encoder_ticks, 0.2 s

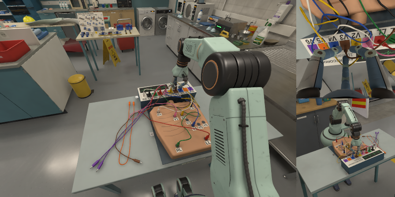R joints 12 30 66 3 73 -65, 566 -117 126, 0 1 -100, 61 79 1, 24, tips 0 -20 147, 17 10 147, -17 10 147. Torso joints 186. Base. Head -13 46. Camera 56 192 587, 68 -16 -72, -22 -97 0
2185,2391,2798,2081,2884,1309,24,0,-20,147,17,10,147,-17,10,147,186,0,0,2048,1902,2569

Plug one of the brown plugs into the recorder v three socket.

2183,2396,2791,2074,2886,1307,14,0,-15,147,12,7,147,-13,8,147,186,0,0,2048,1902,2569
